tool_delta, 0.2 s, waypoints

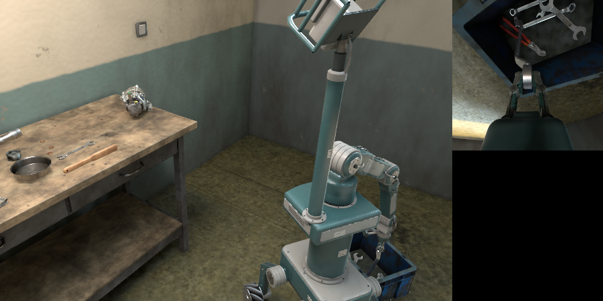R 839 1442 1514, 3 100 0, 0 0 100, 14. Base. Camera 1748, 1 49 87, 100 -1 0

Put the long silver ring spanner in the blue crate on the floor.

R476500506500494500486 B500500500
